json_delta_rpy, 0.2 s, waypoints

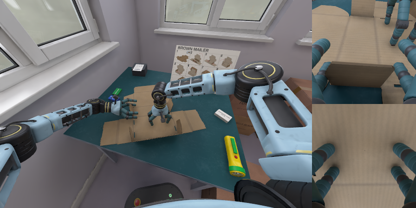R 470 -85 16, 0 0 -100, -2 100 0, 74, tips 19 -45 130, 19 45 130, -19 48 131, -19 -45 130. L 554 51 47, 2 -96 -28, -100 -4 6, 88, tips 19 52 131, 19 -52 131, -19 -53 131, -19 52 131. Base. Head -9 47. Camera 128 -11 534, 67 -11 -73, -16 -99 0

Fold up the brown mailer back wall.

{"right": {"position": {"x": -0.6, "y": -1.9, "z": -13.4}, "rotation": {"roll": 0.0, "pitch": 0.2, "yaw": 0.1}, "grip": 0.64, "thumb": {"thumb_x": 0.0, "thumb_y": 1.6, "thumb_z": 0.5}, "index": {"index_x": 0.0, "index_y": -1.6, "index_z": 0.6}, "middle": {"middle_x": 0.0, "middle_y": -1.2, "middle_z": 0.4}, "ring": {"ring_x": 0.0, "ring_y": 1.6, "ring_z": 0.6}}, "left": {"position": {"x": -13.4, "y": 0.2, "z": 26.1}, "rotation": {"roll": -3.3, "pitch": 2.1, "yaw": 0.4}, "thumb": {"thumb_x": 0.0, "thumb_y": 0.1, "thumb_z": -0.1}, "index": {"index_x": 0.0, "index_y": -0.6, "index_z": 0.1}, "middle": {"middle_x": 0.0, "middle_y": 0.8, "middle_z": 0.1}, "ring": {"ring_x": 0.0, "ring_y": 0.4, "ring_z": -0.1}}, "base": {"forward": -0.2, "left": 0.0, "turn_left": 0.0}}
